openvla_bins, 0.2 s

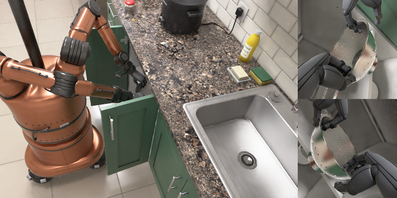R -45 27 1402, 23 61 76, 88 -47 11, 36, tips 12 15 104, 17 63 105, 3 64 105, -10 64 102. L -52 -73 1495, 10 65 75, -90 -27 35, 0, tips 12 -32 103, 17 -41 104, 2 -43 104, -10 -48 101. Camera 1735, 9 -64 -77

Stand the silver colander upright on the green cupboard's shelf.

124 117 101 129 123 124 115 128 128 128 128 128 128 128 128 128 128 128 128 128 128 128 128 128 128 0 128 128 128 128 128 129 128 128 128 128 128 128
